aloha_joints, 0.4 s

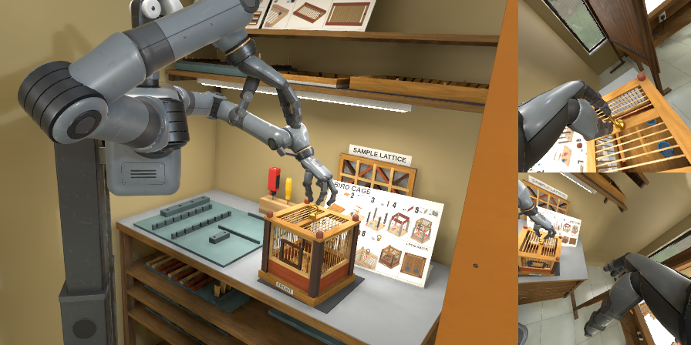R joints 98 139 -51 139 -58 82 -149, 301 -241 1441, 0 0 -100, 100 0 0, 96, tips 17 -13 122, 29 106 123, 6 107 125, -18 107 121. L joints 58 68 -69 117 65 -45 23, 568 108 1126, -1 1 -100, -70 71 1, 28, tips 15 -32 124, 25 -62 125, 6 -91 125, -14 -43 56. Torso joints 857. Camera 94 -1092 1588, 22 93 -29, 98 -21 6
[1.016, 1.180, -1.208, 2.036, 1.133, -0.782, 0.397, 0.29, 0.015, -0.032, 0.124, 0.025, -0.062, 0.125, 0.006, -0.091, 0.125, -0.014, -0.043, 0.056, 1.711, 2.421, -0.897, 2.418, -1.013, 1.423, -2.603, 1.00, 0.017, -0.013, 0.122, 0.029, 0.106, 0.123, 0.006, 0.107, 0.125, -0.018, 0.107, 0.121, 0.857]

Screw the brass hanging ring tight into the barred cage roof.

[0.916, 1.008, -1.172, 2.100, 0.577, -1.325, 1.408, 0.29, 0.015, -0.031, 0.124, 0.025, -0.062, 0.125, 0.006, -0.091, 0.125, -0.013, -0.043, 0.056, 1.710, 2.421, -0.900, 2.417, -1.015, 1.421, -2.605, 1.00, 0.017, -0.013, 0.122, 0.029, 0.106, 0.124, 0.006, 0.107, 0.125, -0.018, 0.107, 0.121, 0.857]
